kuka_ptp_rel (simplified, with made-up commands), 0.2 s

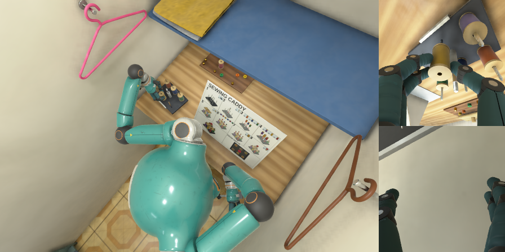R joints 137 -11 -124 102 131 -114 39, 266 -113 109, 17 -99 -1, 35 7 -93, 126, tips 0 -75 146, 12 74 147, -12 74 147. L joints -53 -1 94 117 -84 106 25, -171 504 103, 26 0 -96, -9 100 -2, 23, tips 0 20 145, 12 -20 146, -12 -20 147. Torso joints 412. Base. Camera 166 38 1073, -15 28 -95, 99 10 -13

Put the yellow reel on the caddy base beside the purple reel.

R: PTP_REL {A1 -0.11, A2 -0.06, A3 -0.06, A4 -0.08, A5 -0.04, A6 0.02, A7 -0.04}
L: PTP_REL {A1 2.96, A2 -1.23, A3 -1.16, A4 -0.01, A5 -3.86, A6 -0.58, A7 -1.49}
L: GRIP(8.1)
